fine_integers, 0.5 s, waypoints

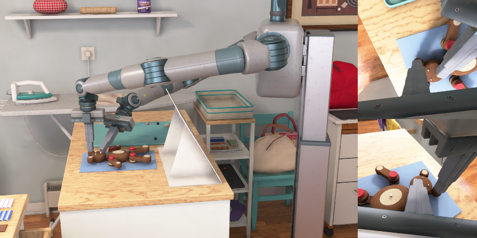R 729 274 53, 25 79 -56, 96 -30 0, 0. L 786 265 48, 0 0 -100, -99 -15 0, 0. Base. Camera 97 2059 736, 17 -94 -29, -98 -17 -1
72858,27409,5295,-19089,-14077,-10137,0,78595,26473,4761,23800,-20469,-58,0,0,0,0

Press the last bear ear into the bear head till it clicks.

72776,27336,4788,-19174,-14147,-10022,0,78550,26504,3644,23816,-20466,-33,0,0,-2,-1
